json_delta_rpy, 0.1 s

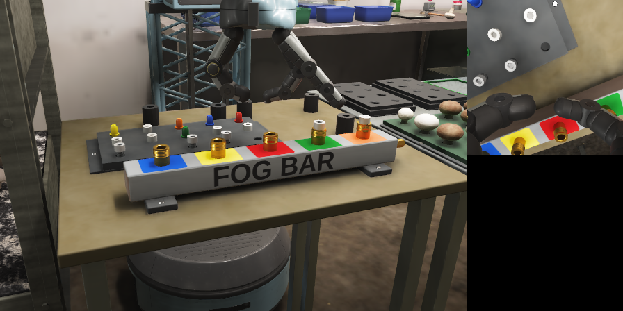R 735 -76 101, 2 1 -100, 42 91 1, 19, tips 0 -22 158, 30 118 163, 0 20 160, -30 125 157. Camera 1384 -299 293, -89 25 -39, 27 96 0

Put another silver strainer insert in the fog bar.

{"arm": {"position": {"x": -12.6, "y": -10.7, "z": -12.0}, "rotation": {"roll": 0.3, "pitch": -0.1, "yaw": 0.6}}}
